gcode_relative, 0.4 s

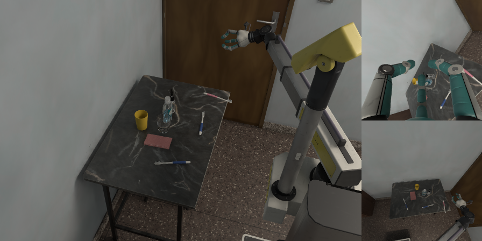R 864 571 414, 15 89 -44, -7 -43 -90, 33, tips 0 -25 147, 21 12 146, -21 12 146. Camera -920 336 1533, 69 18 -70, 28 -96 3

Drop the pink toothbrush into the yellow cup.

G91 G1 X-0.2 Y-0.6 Z-37.2 A1.2 B-0.2 C0.0 S33.4
